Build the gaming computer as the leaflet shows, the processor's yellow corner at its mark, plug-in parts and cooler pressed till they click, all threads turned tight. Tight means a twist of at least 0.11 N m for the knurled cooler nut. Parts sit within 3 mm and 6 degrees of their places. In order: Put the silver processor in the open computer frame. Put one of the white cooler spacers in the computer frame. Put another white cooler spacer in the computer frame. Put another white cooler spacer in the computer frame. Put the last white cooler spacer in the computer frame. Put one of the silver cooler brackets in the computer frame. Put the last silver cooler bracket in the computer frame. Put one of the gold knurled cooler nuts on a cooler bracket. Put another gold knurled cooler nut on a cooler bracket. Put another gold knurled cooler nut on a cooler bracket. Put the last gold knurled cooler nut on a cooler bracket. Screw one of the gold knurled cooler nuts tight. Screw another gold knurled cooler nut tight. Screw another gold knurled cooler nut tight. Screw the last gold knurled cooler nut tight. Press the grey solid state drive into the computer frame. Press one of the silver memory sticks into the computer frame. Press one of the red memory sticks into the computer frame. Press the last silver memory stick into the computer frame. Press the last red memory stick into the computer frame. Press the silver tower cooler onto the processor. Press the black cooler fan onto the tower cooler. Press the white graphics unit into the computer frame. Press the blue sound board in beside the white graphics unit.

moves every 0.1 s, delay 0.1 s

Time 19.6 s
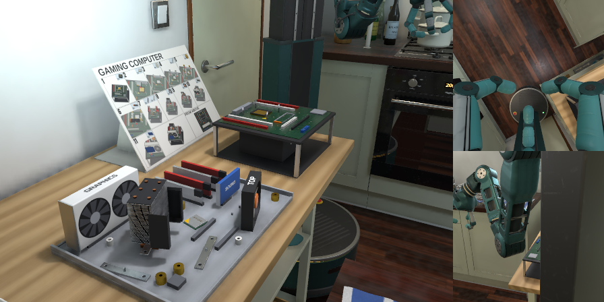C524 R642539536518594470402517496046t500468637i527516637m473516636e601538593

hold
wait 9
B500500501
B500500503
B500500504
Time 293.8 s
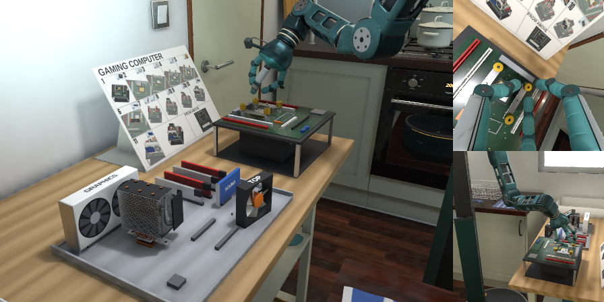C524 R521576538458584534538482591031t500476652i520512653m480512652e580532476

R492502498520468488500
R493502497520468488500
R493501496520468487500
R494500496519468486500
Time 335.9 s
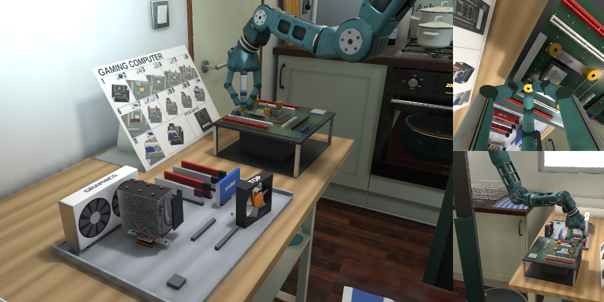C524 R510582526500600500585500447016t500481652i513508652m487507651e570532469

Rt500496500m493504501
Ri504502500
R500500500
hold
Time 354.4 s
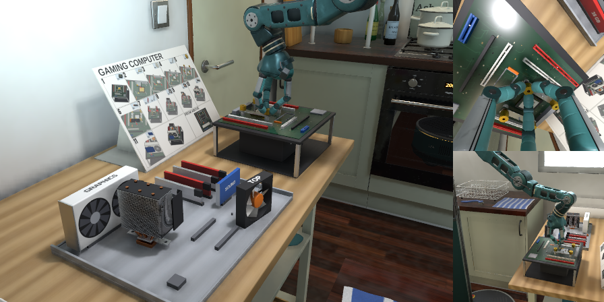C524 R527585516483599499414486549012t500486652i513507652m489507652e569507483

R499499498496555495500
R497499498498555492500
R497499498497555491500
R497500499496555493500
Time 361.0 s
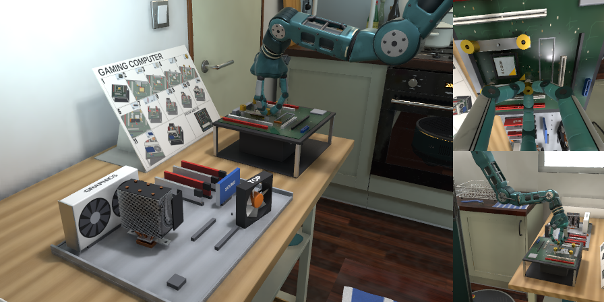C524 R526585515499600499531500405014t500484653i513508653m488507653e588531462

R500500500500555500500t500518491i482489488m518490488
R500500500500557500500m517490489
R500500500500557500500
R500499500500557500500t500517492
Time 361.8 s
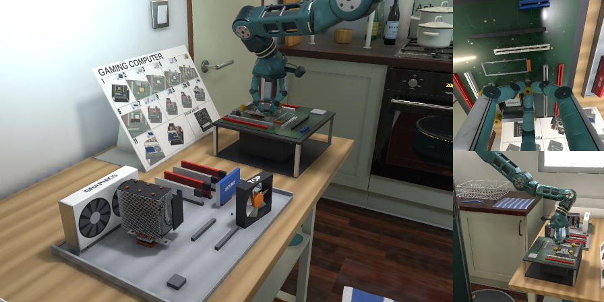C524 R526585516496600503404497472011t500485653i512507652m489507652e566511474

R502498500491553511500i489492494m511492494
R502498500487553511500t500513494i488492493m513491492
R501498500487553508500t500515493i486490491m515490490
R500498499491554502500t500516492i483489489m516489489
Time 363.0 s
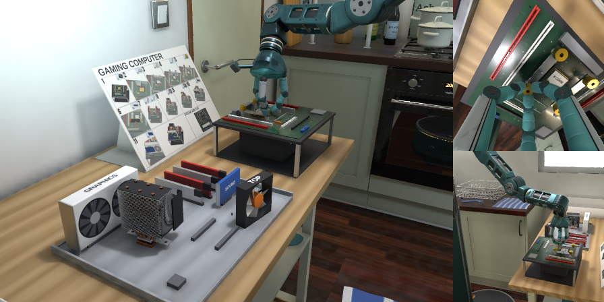C524 R526585516501600500551500586011t500485653i512507652m488507652e578514485

R499499499501557500500i484488489m516488489
R499500499501557500500i484488489m516488489
R499500499501557501500t500517491i484488489m516488489
R499499499501557501500i484488489m516488489
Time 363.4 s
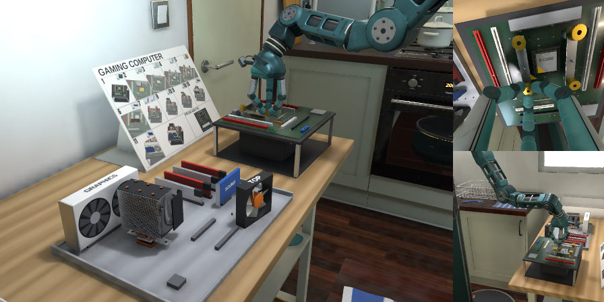C524 R527585516501600499598499521011t500485653i512507652m489507652e588527474

R499499499502552500500i484488489m516488489
R498499500502533500500i483488488m515488489
R498499500502513501500i483487488m515488489
Ri483487488m515488489
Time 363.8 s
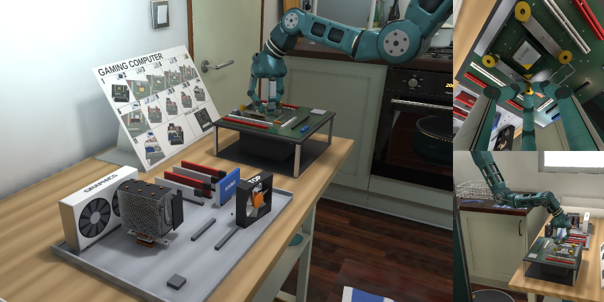C524 R526585515500600499593499462011t500486652i512507652m489506652e592532466

R499499500501500500500i483487488m515487489
Ri483487489m515487490
Rt500513494i487490492m511490493
Rt500504498i496496498m504497498
R499499500501499500500t500499500i501500500m499500500
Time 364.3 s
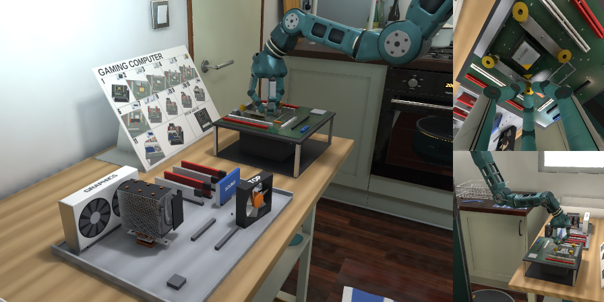C524 R526585515500600499592500462012t500485653i513507652m489507652e592532465

R499499501501495500500t500499500
R499500501501489500500t500498500i501501500m499501500
R500500501500476499500t500498499i501501499m498501499
R500500501500462499500t500495500i504502499m495503500
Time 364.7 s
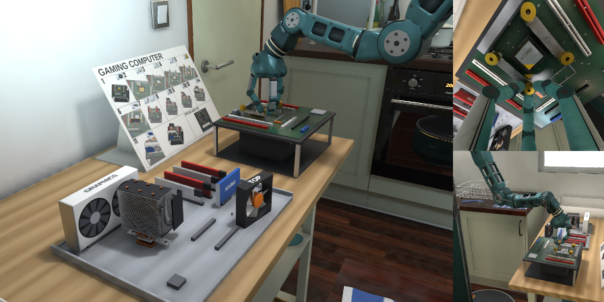C524 R526585515500600500596500472017t500483653i516509653m487508652e592532466

R500501501500452500500t500493500i506503499m493504500
R500501501500446500500
R500500501500444500500i503502500
R500499500500443500500
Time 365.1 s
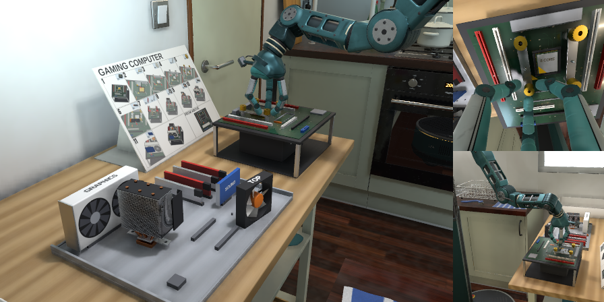C524 R526585515501600501591499541030t500476653i521512652m481511652e588527473

R500499500499443500500
R500499501500444500500i499500500
R500499500502444502500
R500499499504444504500
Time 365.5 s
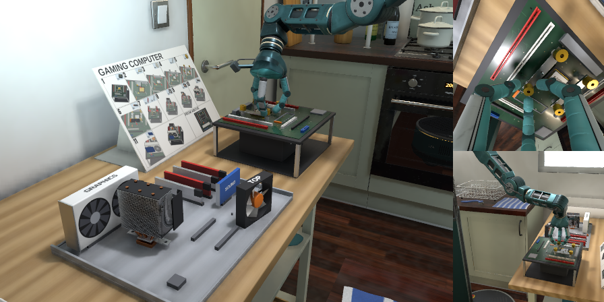C524 R526585516500600501532499595031t500476653i521512652m480512652e578514484

R501499499505444507500
R502499499504445509500
R502499500502445510500
R501499500502444509500
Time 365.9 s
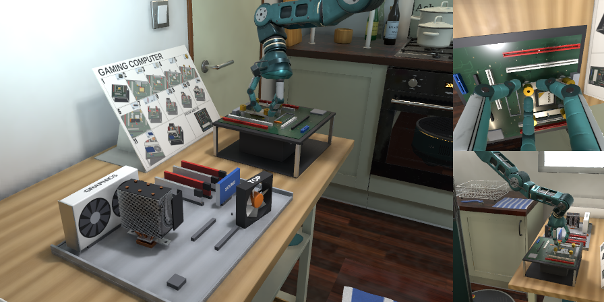C524 R527585516486599502455492589031t500476653i521512652m480512652e573508486

R500499500506445502500
R498500499510446496500
R496500498513447491500
R497501498512447489500
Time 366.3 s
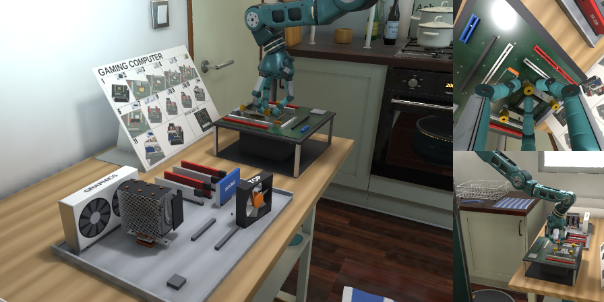C524 R527585516485599499405486530031t500476653i521512652m480512652e569507483

R497501498507446490500
R498500500502445492500
R499501501500444495500
R500501500500443497500
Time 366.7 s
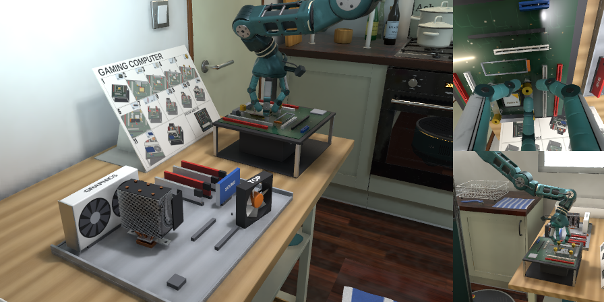C524 R526585515498600500412498453031t500476653i521512652m480512652e566510474

R501501499500443499500
R501500499501444500500
R501500499501444500500
R501500500500444500500
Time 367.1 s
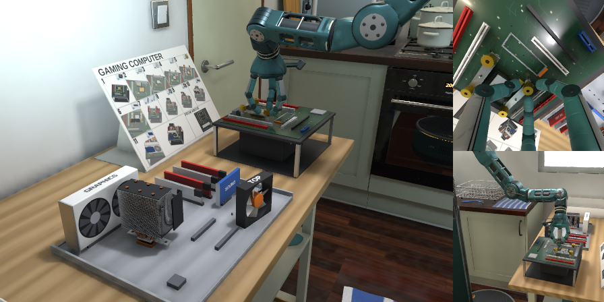C524 R526585515500600500474500403031t500476653i521512652m480512652e577524466

R500500500500443500500
R500500501500447501500
R500500501501466501500
hold
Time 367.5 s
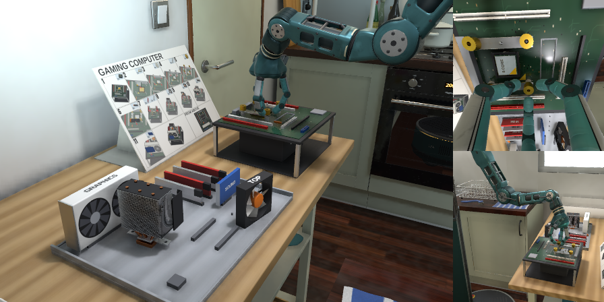C524 R526585516500600500548500412031t500476653i521512652m480512652e588531463

hold
hold
hold
hold
R501501499499500500500
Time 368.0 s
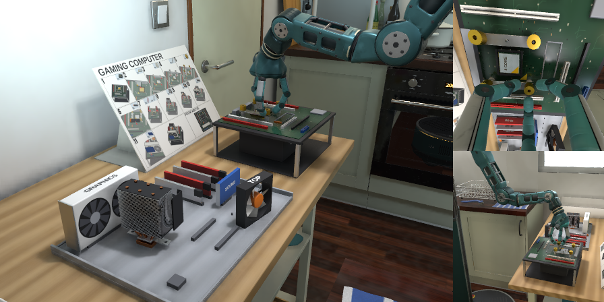C524 R526585516500600500552500415031t500476653i521512652m480512652e589532462

R501501499
hold
hold
Rt500503500i498499500m502499500
Rt500505500i496498500m504498500
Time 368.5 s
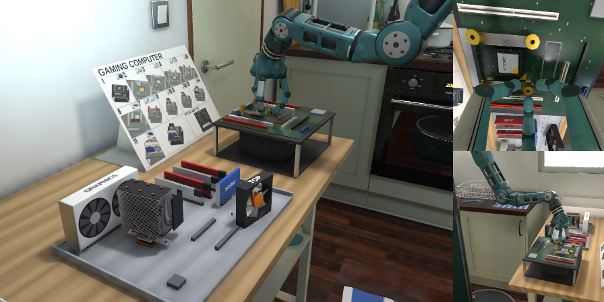C524 R526586515500600500552500415031t500476653i520512652m480512652e589532462

Rt500505500
Rt500505500i496498500m504498500
R500500500500501500500t500505500i496498500m504498500
Rt500505500i496498500m504498500
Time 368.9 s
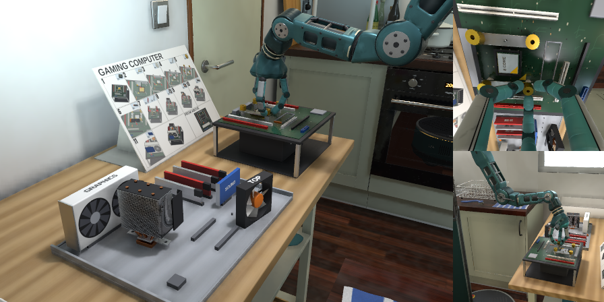C524 R526586515500600500552500415020t500482653i516509652m484509652e589532462

R500500500500502500500t500501499i496498500m504498500
R500500500500506500500t500500499i498499500m504498500
R500500499500523500500i501500500m504498500
R500500499500541500500t500507498i493496497m506497497
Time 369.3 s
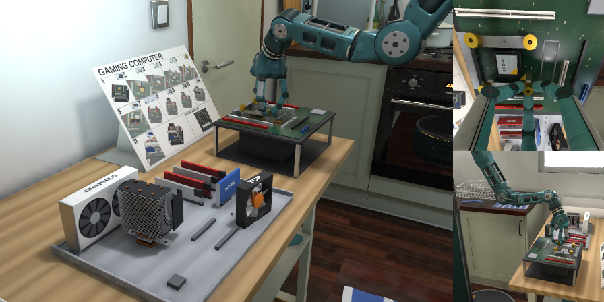C524 R526586515500600499545500411015t500483652i514508653m487507653e589532462

R500500500500551500500t500513495i487493493m511493493
R500500501500555499500t500518491i482489488m517490488
R500500500500556499500i483490489
R500499500500556499500i484490490
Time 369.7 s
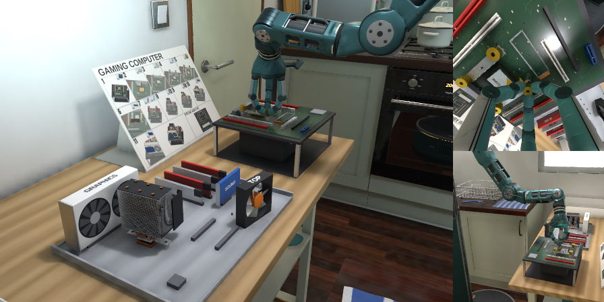C524 R526586515500600499473499404011t500484652i511507651m489506652e580527464

R501499500500557500500t500516492
R501499500500557501500i485491490m516490489
R502499499501556504500
R502498498501556506500t500514493i487492492m513491491
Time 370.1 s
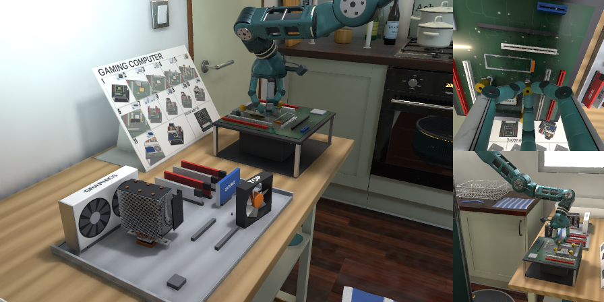C524 R526586516498600501411499454011t500484652i511507651m489506652e567513472

R503498499496555509500t500512495i490493495m510493494
R503498499491554511500t500513494i489492494m513491492
R503498499487553510500t500515493i486491492m515490490
R502498499487553508500t500516492i484489489m517488488
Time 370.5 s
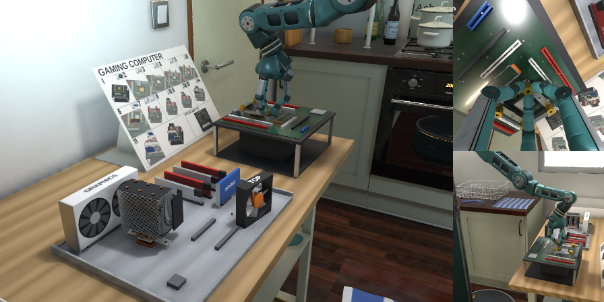C524 R526586516486599501406487531012t500485652i512507652m488507652e567508480

R501498498491554502500t500515492i483489489m517488488
R499498497495555496500i483489488m517488488
R498498497497556492500i483489488m517489488
R498499497498556491500i483489488m517489488
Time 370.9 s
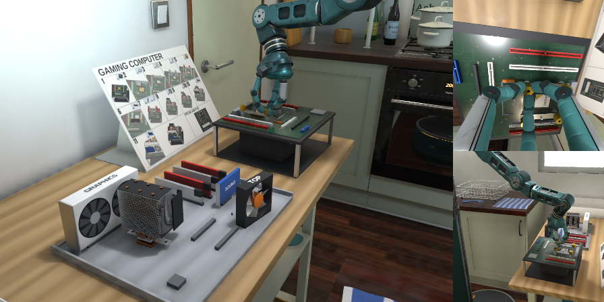C524 R527586516487599502456492589011t500486652i512507652m488507652e572507486

R498499498496555493500i483489489m517489489
R498499499495556495500i483489489m516489489
R499499499496556498500i483489489m516489489
R499499498498557500500i484489489m516489489
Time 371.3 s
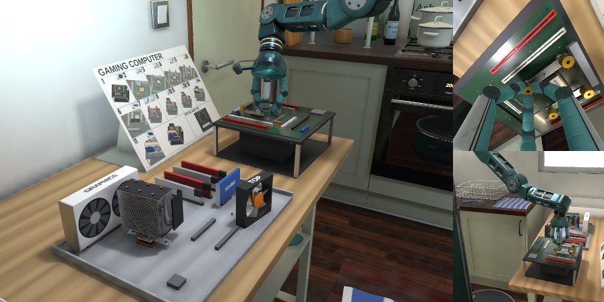C524 R527586516501600501533499594011t500485652i512507652m489507652e576511486

R499499498500557502500i484489489m516489489
R499499498501557501500i484489489m516489489
R499499498501557501500i484489489m516489489
R499499499501557501500i484489489m516489489
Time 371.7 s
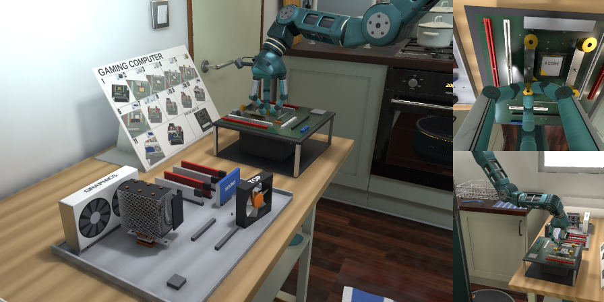C524 R527586516502600499591499541011t500485652i512507652m489506652e586524477

R499499499502557501500i484489489m516489489
R499499499502553501500i484489490m515489489
R498498499502534502500i484489490m515489489
R498498500502514501500i485489490m515489490
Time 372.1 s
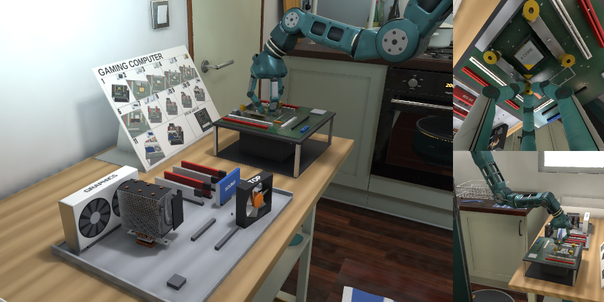C524 R527586515501600498594499466011t500485652i512507651m489506651e592531467

Ri484489490m515489490
Ri484489490m515489490
R499498500501499501500t500512495i488491493m512491493
Rt500504498i496497498m504497498
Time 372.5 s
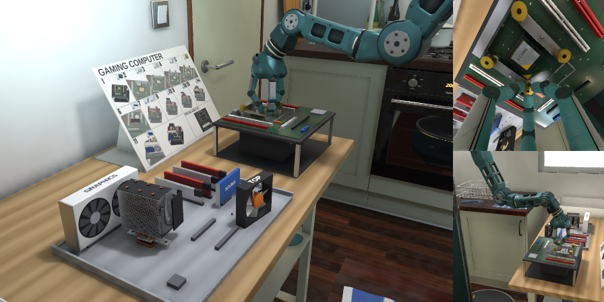C524 R527586515501600499592499461011t500485652i512507652m489506651e592532465

R499499500501499500500t500499500i501500500m499500500
R499499500501495500500t500499500
R499499500500489500500t500498499i501501499m499501499
R499500500500477500500t500498499i501501499m498501499
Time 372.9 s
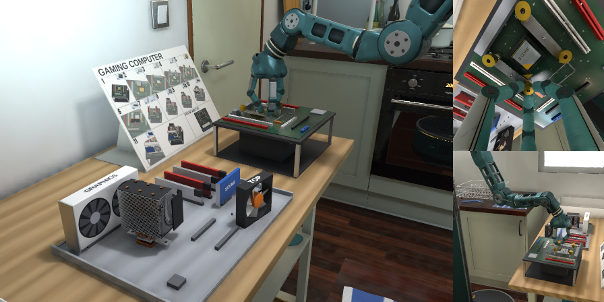C524 R526586515500600500594500466015t500483653i514508652m487507652e592532465

R499500501500464500500t500494500i504502500m494503500
R500500501500454500500i506503500m493504501
R500500501500448500500i506503500
R500500501500446501500i503502501
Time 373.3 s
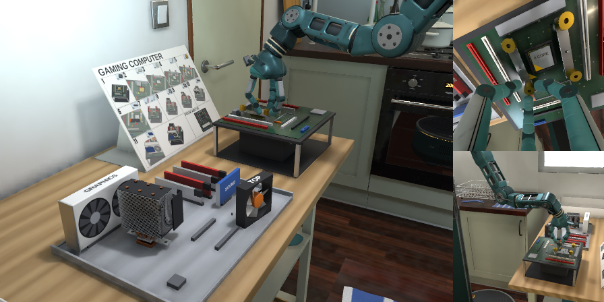C524 R526586515501600500598499520027t500477653i519511652m482510652e590529471

R500499501499445501500
R500500501499446500500m499501500
R499499500500446500500
R500499499502446501500
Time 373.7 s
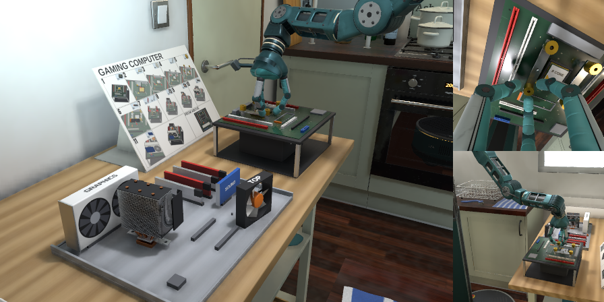C524 R526586515500600500555500583031t500477653i521512653m480512652e582519481

R500499499504446503500
R501499499505446505500
R501498499504447508500
R502499500503447510500
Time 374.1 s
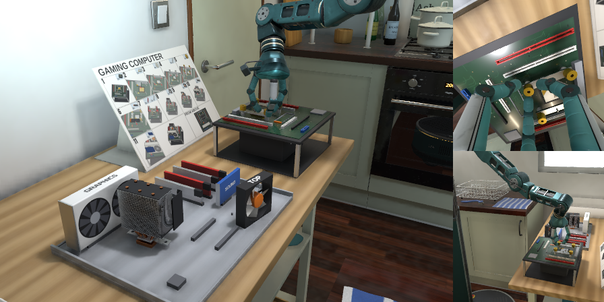C524 R526586515493600504480495598031t500477653i521512653m480512652e573509486

R501499501502447510500
R500500500503447505500
R499500500507447500500
R498500498512448493500
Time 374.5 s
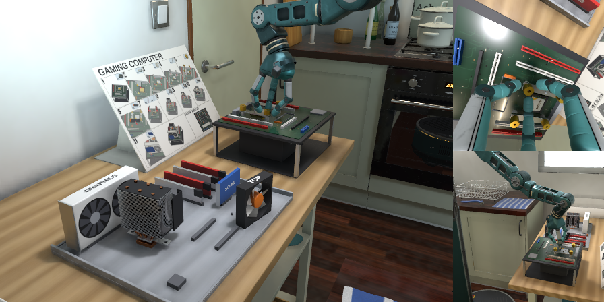C524 R527585516481598497419486557031t500477653i521512653m480512652e571507486

R498500497514449489500
R497500498510449489500
R497501499504448491500
R498501500501446493500
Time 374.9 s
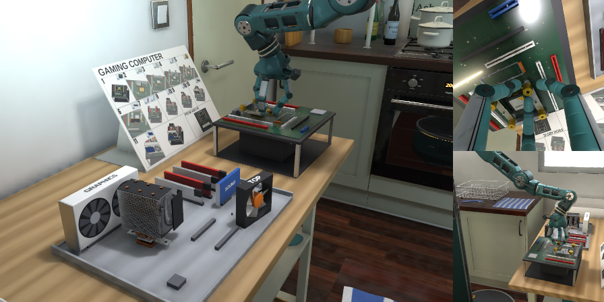C524 R526585515494600502401495485031t500477653i521512653m480512652e565508477

R500501501500446495500
R501500500500446498500
R500500499500446499500
R501500499500446500500
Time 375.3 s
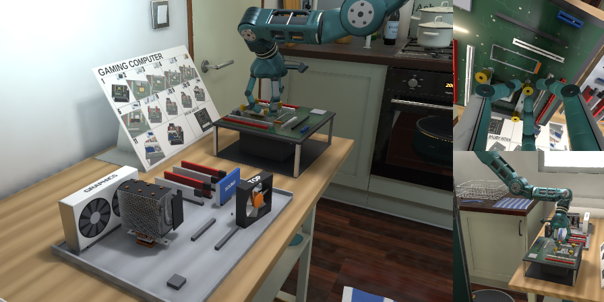C524 R526586515500600499440499420031t500477653i521512653m480512652e571518469

R500500499500445500500
R501501500500445501500
R501501501501449501500
R501500501501468501500
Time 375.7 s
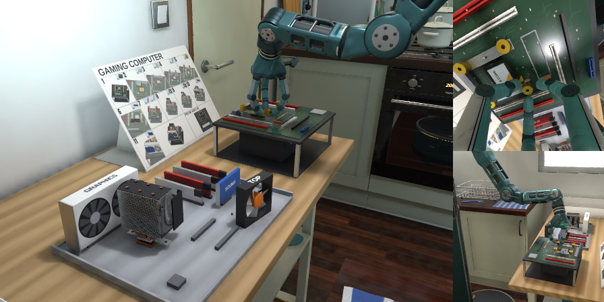C524 R526586515500600499515499401031t500477653i521512653m480512652e583529463

R500500500500488500500
R500500500500498500500
hold
hold
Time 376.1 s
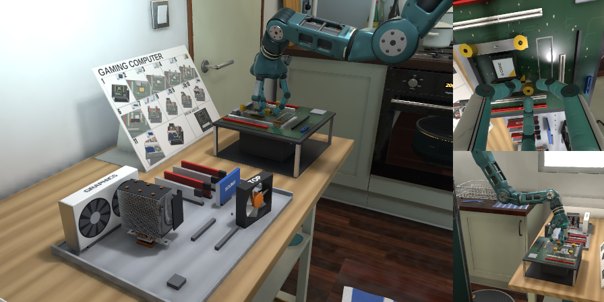C524 R526585515500600500534500406031t500477653i521512653m480512652e587531462

Rt500503500i497498500m502499501
Rt500506500i495497500m504498501
Ri495497500m504498500
Rt500506500i495497500m506497500
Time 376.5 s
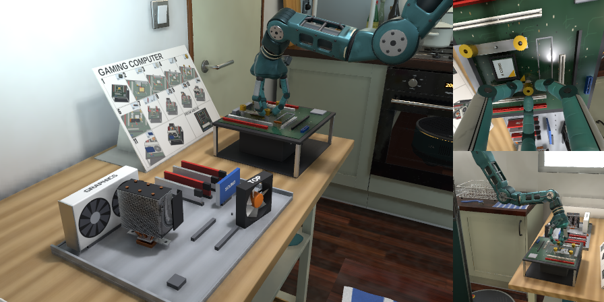C524 R526585516500600500533500406024t500481653i518510653m482511653e587531462

Rt500506500i494497500m506497500
R500500499500501500500t500506500i494497500m505497500
R500500499499503500500t500500499i494497499m506497499
R500500499499507500500t500508496i490494495m509495495
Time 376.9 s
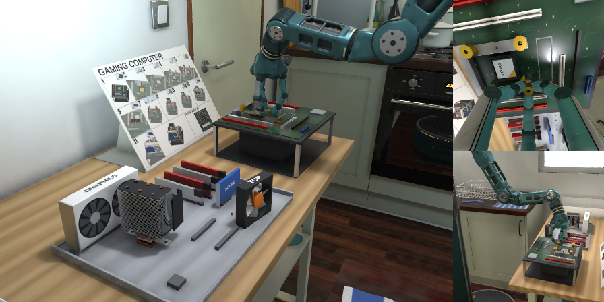C524 R526585516500600500532500405014t500485654i513508654m486508654e587531462

R500501499500523500500t500522488i475486482m524486483
R500501499500540500500t500533479i464479467m536479468
R500500499500551500500t500535476i462478463m538478464
R500499500500556499500i463478464
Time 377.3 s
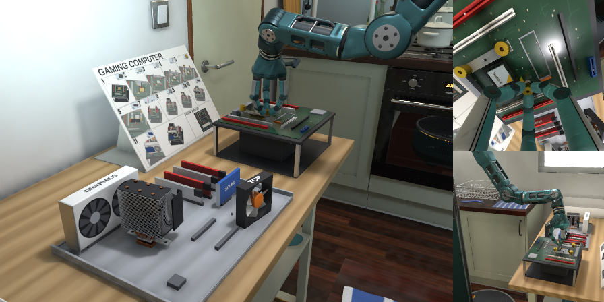C524 R526586515499600499493499400010t500485653i511506652m489506652e583529463

R500499500500558499500i464479465
R500499500500557500500i464479465m536478465
R500499500500557502500
R501498499501556504500
